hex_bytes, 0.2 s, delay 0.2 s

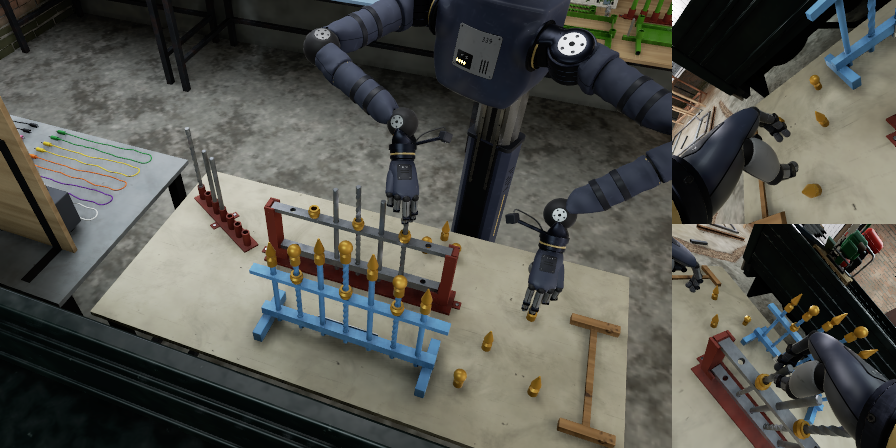R 161 964 980, 0 100 -8, -1 -8 -100, 4, tips 15 37 124, 24 55 125, 6 58 125, -10 43 56, -22 42 51. L 456 1109 835, 0 100 0, 31 0 95, 40, tips 15 -19 124, 24 -74 125, 6 -74 125, -10 -40 66, -21 -39 59. Base. Camera 1252, -1 71 70, 100 1 0

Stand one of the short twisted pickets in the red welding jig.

8037FC827800800800FFF800800800800800800800800800800800800800800800800800800800800800949800800800800800800800800800800800800800800800800800800
